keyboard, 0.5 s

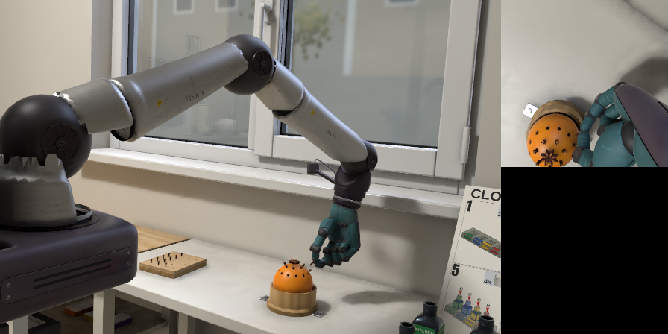R 148 325 1078, -54 68 -50, 39 73 57, 0, tips 18 37 106, 19 52 108, 7 44 64, -10 42 57, -22 41 52. Base. Camera 410, 1 12 99, 100 -5 0

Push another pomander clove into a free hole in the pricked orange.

> a5 f3 w1
